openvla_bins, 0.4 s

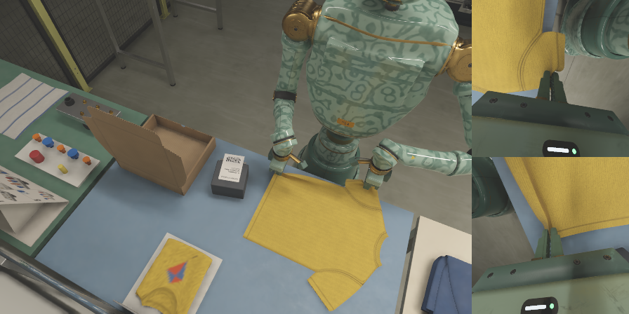R 166 54 1200, 5 53 85, -44 77 -46, 4. L 478 102 1144, 4 55 83, 44 -76 48, 5. Base. Camera 1060, -3 -56 -83

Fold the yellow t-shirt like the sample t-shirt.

126 130 119 147 136 122 0 120 128 103 134 130 128 15 128 128 128
